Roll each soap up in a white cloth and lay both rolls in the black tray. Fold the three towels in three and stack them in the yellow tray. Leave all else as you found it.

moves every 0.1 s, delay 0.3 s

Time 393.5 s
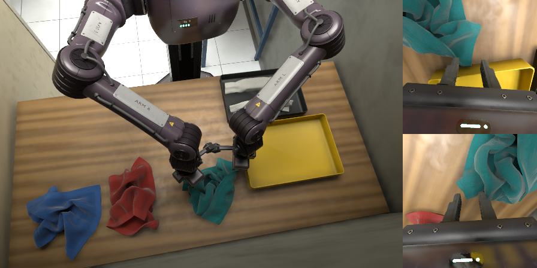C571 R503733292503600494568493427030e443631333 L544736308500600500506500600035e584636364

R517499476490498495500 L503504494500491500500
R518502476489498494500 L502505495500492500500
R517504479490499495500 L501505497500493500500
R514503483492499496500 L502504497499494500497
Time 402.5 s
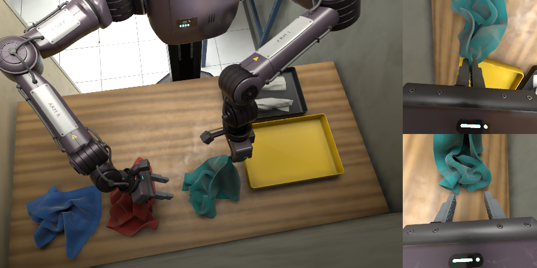C571 R486720282573568499528469409050e400645349 L537695300508594467476534591003e584612373

R500494507511500494500 L495459501489500497500e491477516
R500494507511500494500 L495458502488500497500e493482514
R501495507510500494500 L495459501488500497500e490481516
R501495507509499495500 L496463501490500497500e487480518
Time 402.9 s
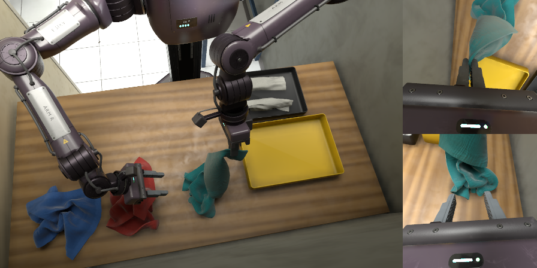C571 R484717285580559511525483405050e400647349 L533677300512587452478549584003e580601381

R500496507508499496500 L496468501491500498500e489485514
R501497505506500497500 L497477501493500499500
R501498503504500498500 L499486501496500499500
L501493501498500499500
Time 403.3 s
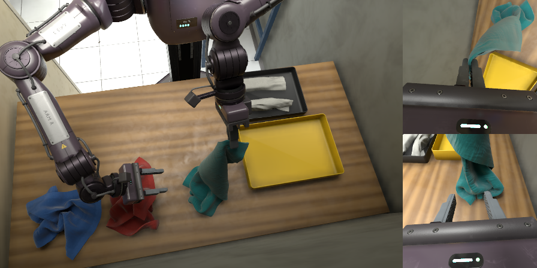C571 R484715287585550520525496403050e401650348 L531660300516578439481563575003e577593389

hold
hold
hold
hold
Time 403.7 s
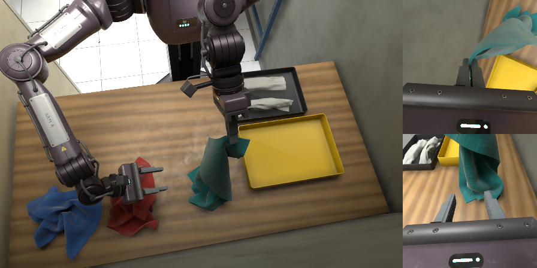C571 R484715288586546522525500403050e401650348 L530655300517574435481567572003e576592390

hold
hold
hold
hold
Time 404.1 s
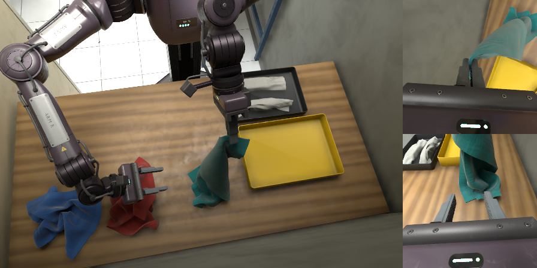C571 R484715288586546522525500403050e401650348 L530655300517574435481567572003e576592390

hold
hold
hold
hold
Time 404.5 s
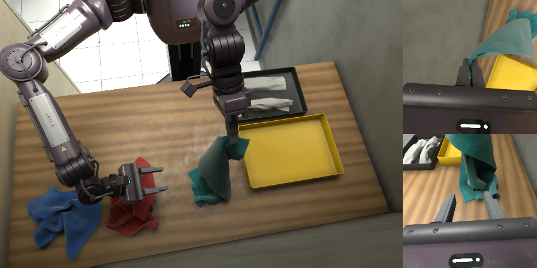C571 R484715288586546522525500403050e401650348 L530655300517574435481567572003e576592390

hold
hold
hold
hold
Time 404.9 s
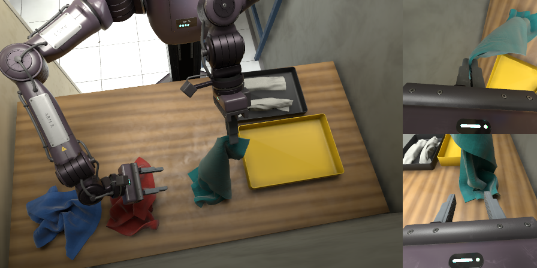C571 R484715288586546522525500403050e401650348 L530655300517574435481567572003e576592390

hold
hold
hold
hold
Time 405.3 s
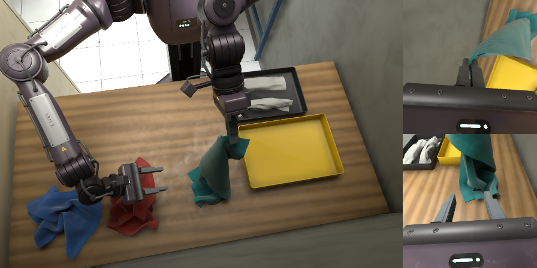C571 R484715288586546522525500403050e401650348 L530655300517574435481567572003e576592390

hold
hold
hold
hold
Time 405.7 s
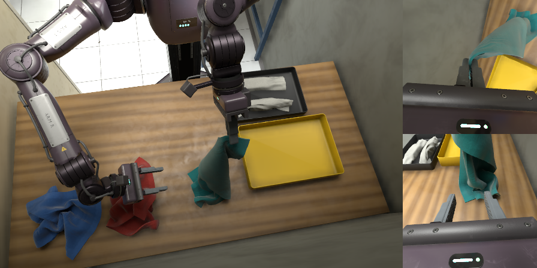C571 R484715288586546522525500403050e401650348 L530655300517574435481567572003e576592390

hold
hold
hold
hold
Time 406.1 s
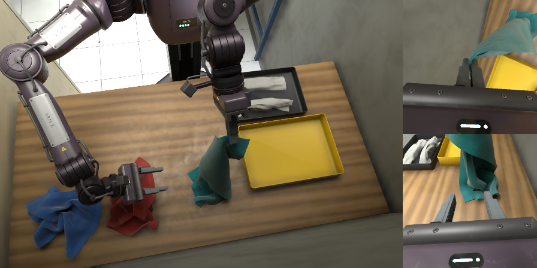C571 R484715288586546522525500403050e401650348 L530655300517574435481567572003e576592390

hold
hold
hold
hold
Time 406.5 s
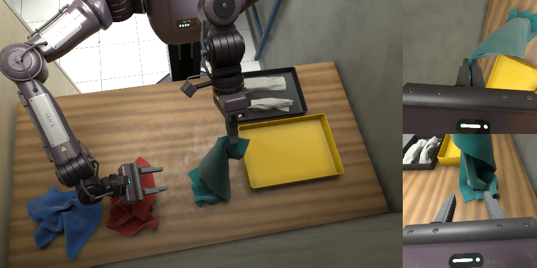C571 R484715288586546522525500403050e401650348 L530655300517574435481567572003e576592390

hold
hold
hold
hold
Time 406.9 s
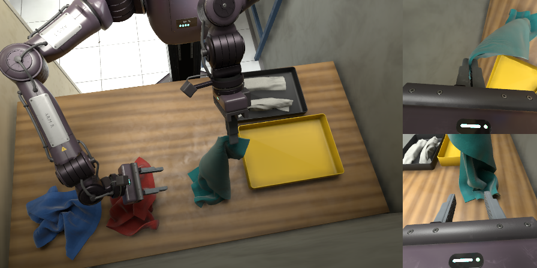C571 R484715288586546522525500403050e401650348 L530655300517574435481567572003e576592390

hold
hold
hold
hold
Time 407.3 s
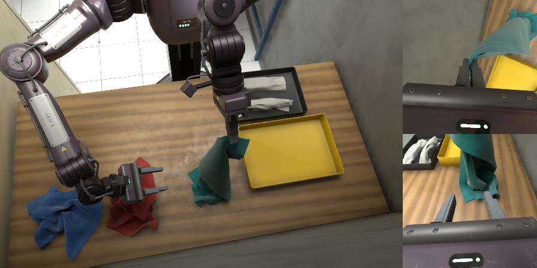C571 R484715288586546522525500403050e401650348 L530655300517574435481567572003e576592390

hold
hold
hold
hold
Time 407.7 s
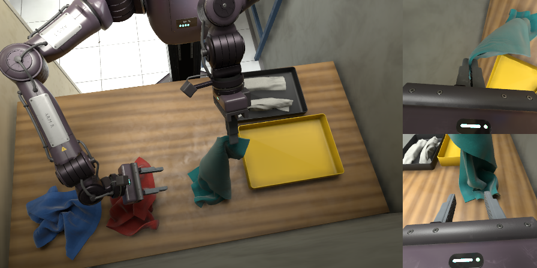C571 R484715288586546522525500403050e401650348 L530655300517574435481567572003e576592390

hold
hold
hold
hold
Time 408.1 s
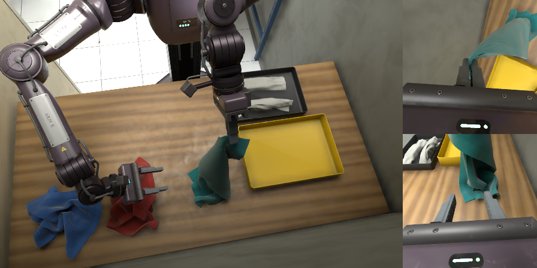C571 R484715288586546522525500403050e401650348 L530655300517574435481567572003e576592390

hold
hold
hold
hold
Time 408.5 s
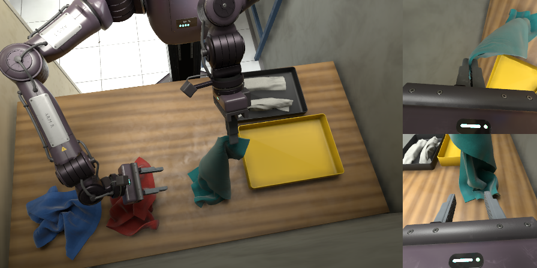C571 R484715288586546522525500403050e401650348 L530655300517574435481567572003e576592390

hold
hold
hold
hold
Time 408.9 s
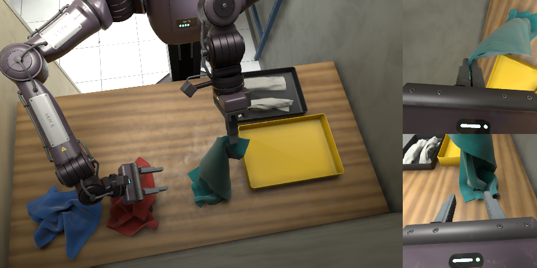C571 R484715288586546522525500403050e401650348 L530655300517574435481567572003e576592390

hold
hold
hold
hold
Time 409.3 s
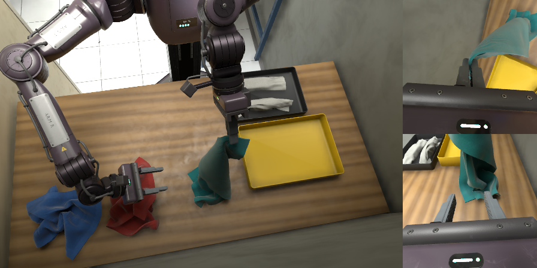C571 R484715288586546522525500403050e401650348 L530655300517574435481567572003e576592390

hold
R499499503 L499499502500499501500
R496498504499501501500 L497499502500497503500
R491498505499502501500 L494499502501494505500
R487498507499503500500 L491499503501492507500
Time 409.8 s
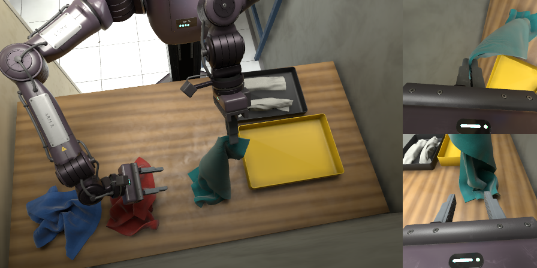C571 R484715288586546522525500403050e401650348 L530655300517574435481567572003e576592390

R484497509498504501500 L488499503502490509500e487500496
R482497509498504501500 L487499503502489510500e483497499
R481497510498504501500 L487499504502488510500e485500496
R482497510499504501500 L487500503503488511500e487503492
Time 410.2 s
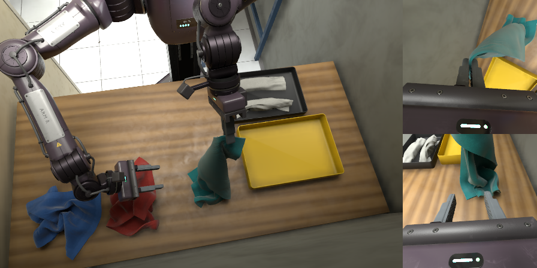C571 R479715290586548518521499402050e395650353 L526655300516577438468563571003e572592389

R484497510499505501500 L486500503503489511500e487502494
R485497511499505501500 L486500504503489511500e487501497
R486496512500505500500 L485500505503489512500e490503496
R487496512500506500500 L484500505503489513500e493505492
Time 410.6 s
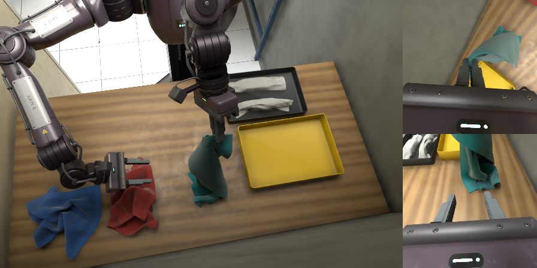C571 R471714294586549511515497401050e388650362 L520655301514582445447553566003e566592388

R488496512500506500500 L485501505504488512500e493506491
R489496511500506500500 L485501505504489512500e491504493
R490496510500505500500 L486501504503490511500e491502497
R492496509500504500500 L489500504503491509500e493502497
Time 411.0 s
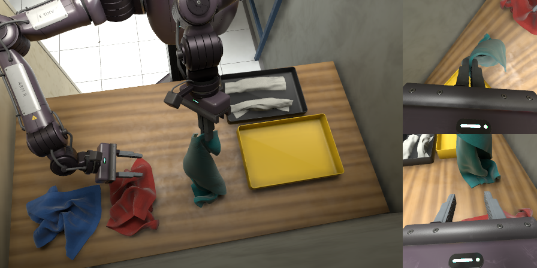C571 R465713299587550503506496400050e382651372 L513655303508587451428538557003e563593386

R495497507500503500500 L492500503502494506500
R497498505 L496500502502497504500
L499500502501498502500
R500499502500500499500
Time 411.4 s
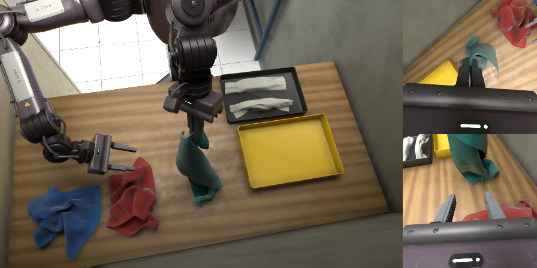C571 R460711303587550497498496400050e379652380 L507656304502590457415524547003e561593385

hold
hold
R501499501
hold
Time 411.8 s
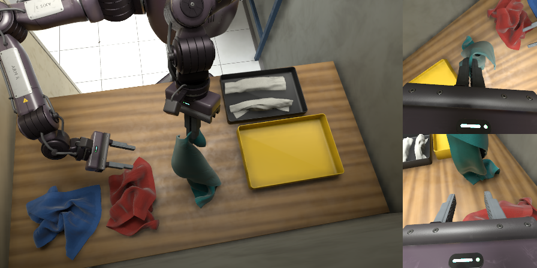C571 R460711304587549496497496400050e379653381 L506657304501591458414522546003e561594385

hold
hold
hold
hold
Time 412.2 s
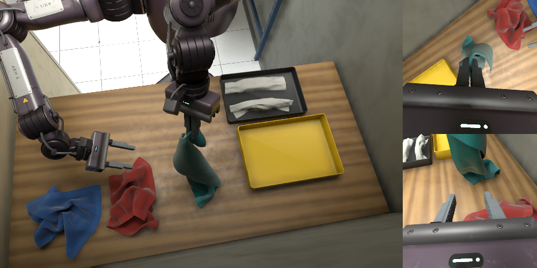C571 R460711304587549496497496400050e379652381 L506656304501591458414522546003e561594385

hold
hold
hold
hold
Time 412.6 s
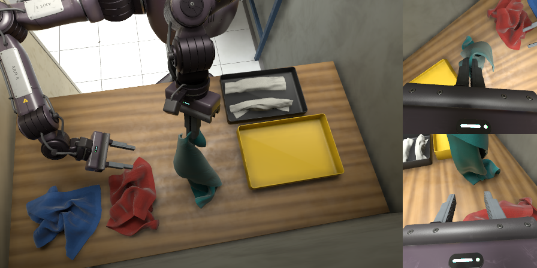C571 R460711304587549496497496400050e379652381 L506656304501591458414522546003e561594385

hold
hold
hold
hold
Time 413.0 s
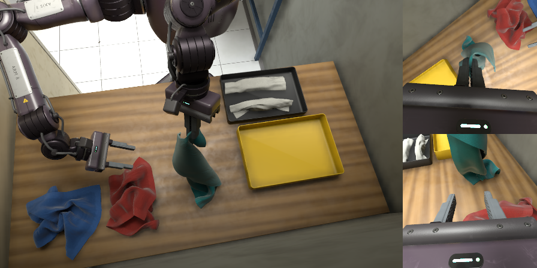C571 R460711304587549496497496400050e379652381 L506656304501591458414522546003e561594385

hold
hold
hold
hold
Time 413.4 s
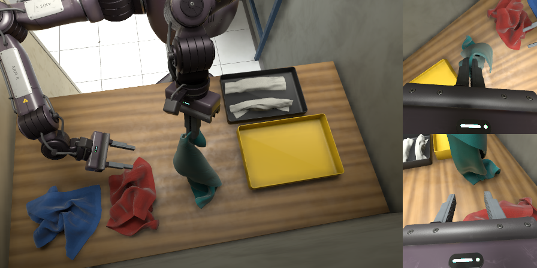C571 R460711304587549496497496400050e379652381 L506656304501591458414522546003e561594385

hold
hold
hold
hold
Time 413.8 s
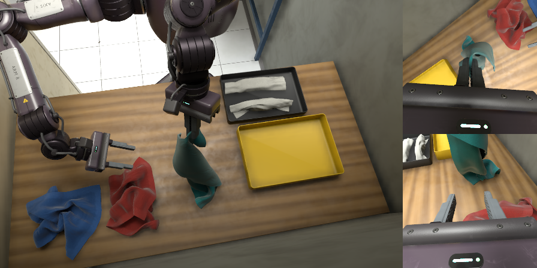C571 R460711304587549496497496400050e379652381 L506656304501591458414522546003e561594385

hold
hold
hold
hold
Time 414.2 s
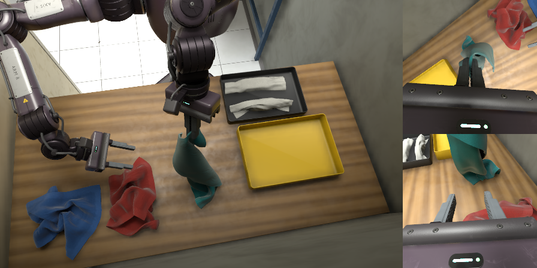C571 R460711304587549496497496400050e379652381 L506656304501591458414522546003e561594385

hold
hold
hold
hold
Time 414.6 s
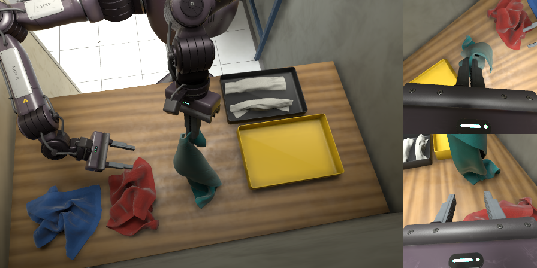C571 R460711304587549496497496400050e379652381 L506656304501591458414522546003e561594385

hold
hold
hold
hold
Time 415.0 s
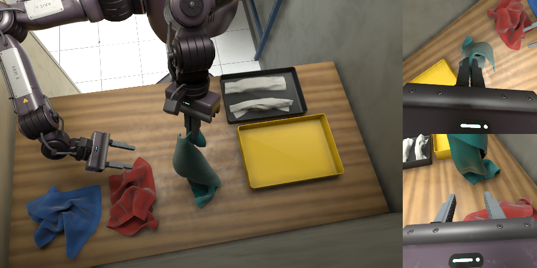C571 R460711304587549496497496400050e379652381 L506656304501591458414522546003e561594385

hold
hold
hold
hold
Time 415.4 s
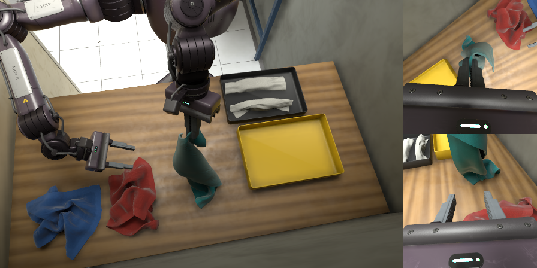C571 R460711304587549496497496400050e379652381 L506656304501591458414522546003e561594385

R501499502500502501510 L502499501
R503498502500503501500 L502499499
R505497503501505500500 L503499497
R506497504501508500500 L504500496
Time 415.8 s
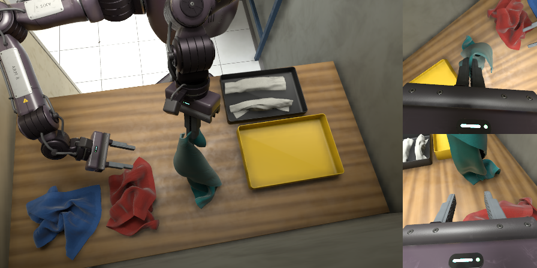C571 R460711304587549496497496400050e379652381 L506656304501591458414522546003e561594385

R507496505501509500500 L504500494
R508495505501510500500 L505499493
R509495505500511500500 L505500493
R509495505500512499500 L505500492
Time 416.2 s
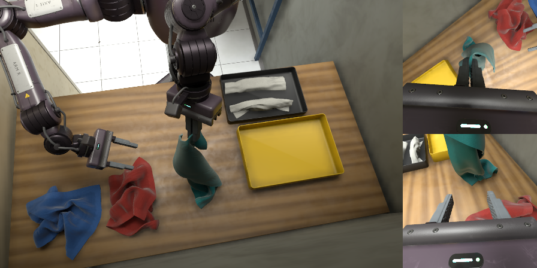C571 R462710305586550488487498401060e377654387 L507657302501591458414522546003e561594384

R508495505501511499500 L505500492
R508495505501511499500 L504500493499500501500
R510495505500511498500 L504500493
R512495507500511499500 L505499494
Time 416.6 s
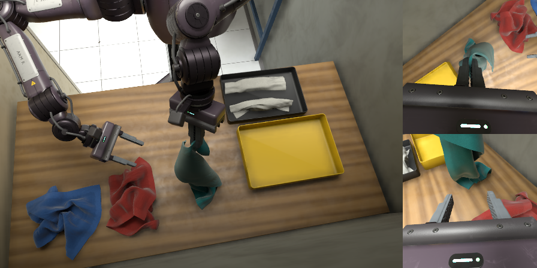C571 R465709306583549474471499404060e376655394 L509657297501591458414522546003e560596382

R513494508500511499500 L504499494500499501500
R513494507499511499500 L504500495500499502500
R513495507499511500500e500504505 L504500495499499502500
R514495508499511500500 L504500495499498502500
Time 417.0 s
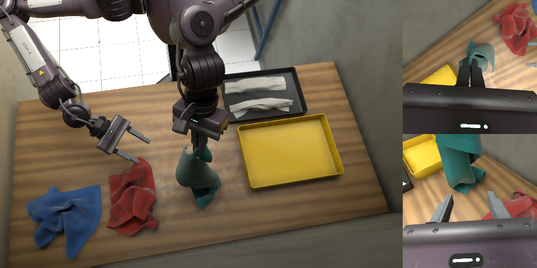C571 R470707308578548460455500411060e375656400 L510657294500591458414521546003e559597381

R514494508498510499500 L504500495500498502500
R514495508499510498500 L504500495500499502500
R512495507499509498500 L504500496
R509496506498508498500 L504500497499499501500
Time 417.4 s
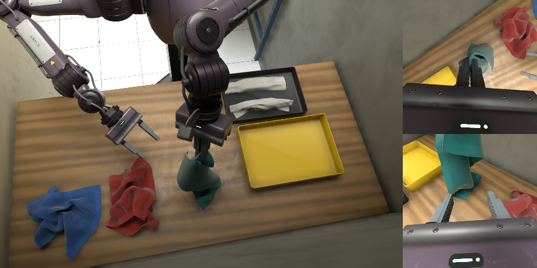C571 R475705310572547448442499419060e375657402 L511657291499590457412519544003e560598380

R500497503499507500500e501516507 L502499498
R496499502500504501500e504533515 L501499500500499501500
R503498503499501499500e508543513
R510498504500499498500e507535505 L501499501
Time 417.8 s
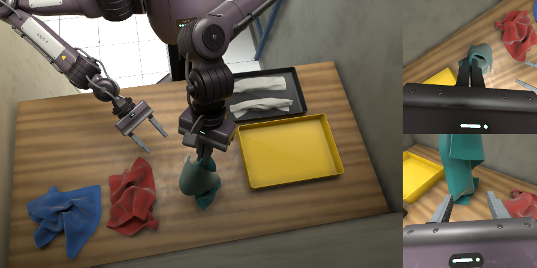C571 R480703313564544437430500429060e375659403 L513658288497590457411518543003e560599379

R509498503e504517498
Re501503497
hold
hold
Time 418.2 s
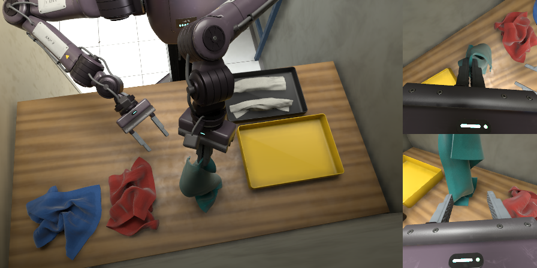C571 R481702313563543436429500430060e378673406 L512657288497590457411517542003e560599378

hold
hold
hold
hold
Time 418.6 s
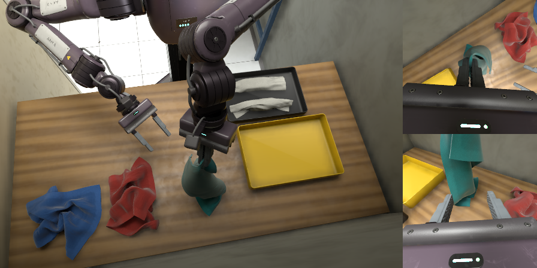C571 R481703314563543436429501430060e378673406 L513658288497590457411517542003e560599378

hold
hold
hold
hold
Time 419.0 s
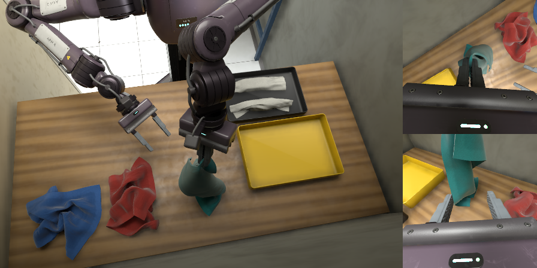C571 R481703313563543436429501430060e378673406 L513658288497590457411517542003e560599378

hold
hold
hold
hold
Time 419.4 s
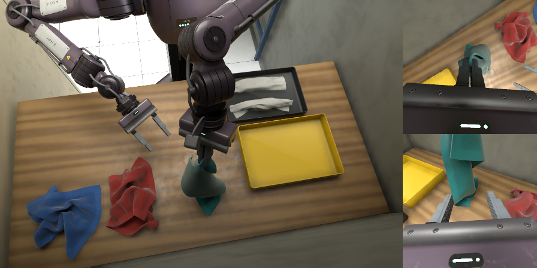C571 R481703314564543436429501430060e378673406 L513658288497590457411517542003e560599378

hold
hold
hold
hold
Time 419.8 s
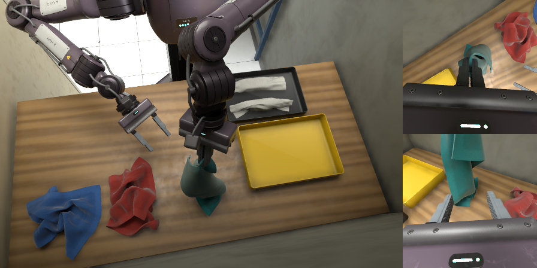C571 R481703314563543436429501430060e378673406 L513658288497590457411517542003e560599378

hold
hold
hold
hold
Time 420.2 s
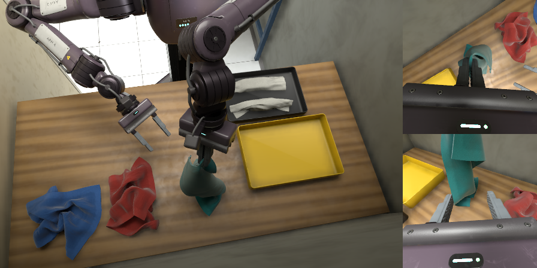C571 R481703314563543436429501430060e378673406 L513658288497590457411517542003e560599378

hold
hold
hold
hold
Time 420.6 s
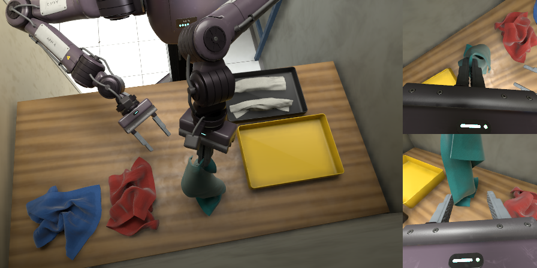C571 R481703314564543436429501430060e378673406 L513658288497590457411517542003e560599378

R503498500499500500474e498494493
R505496497e497486484
R509496494501500501500e496477471
R512494491501501502500e498469461
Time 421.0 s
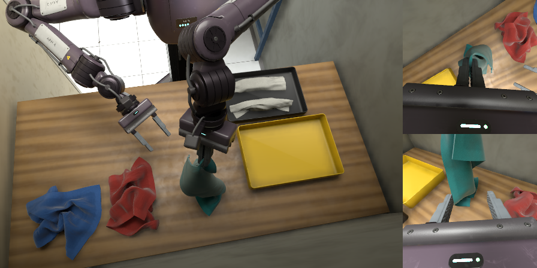C571 R482703313564543436429500430060e378672405 L513658288497590457411517542003e560599378

R515492490501503502500e501464456
R517491491501505501500e505463455
R516489494501507501500e510465459
R514488498502509502500e513469460
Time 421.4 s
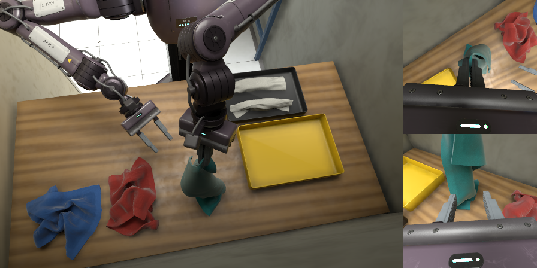C571 R486701310562545435428500431034e377660390 L513658288497590457411517542003e560599378

R513487500501510502500
R513488500501511501500
R513488499500512500500e529471460
R513488500500512500500
